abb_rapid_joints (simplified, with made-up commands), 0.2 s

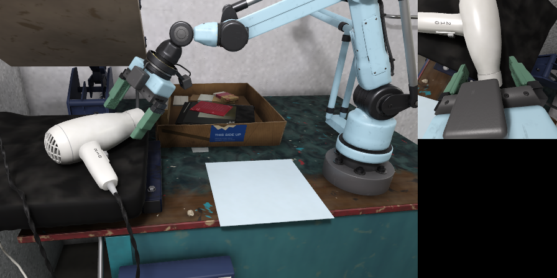R joints 6 25 113 6 55 -52, 557 -43 163, 58 2 -81, 57 -73 39, 94. Camera 477 579 421, -15 -88 -45, -99 15 3
MoveAbsJ [6.2,25.0,113.5,5.9,54.7,-51.9], v10, fine, tool0;
g_MoveTo 94.0;

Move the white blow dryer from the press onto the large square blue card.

MoveAbsJ [4.2,31.1,113.6,4.5,54.5,-49.5], v150, fine, tool0;
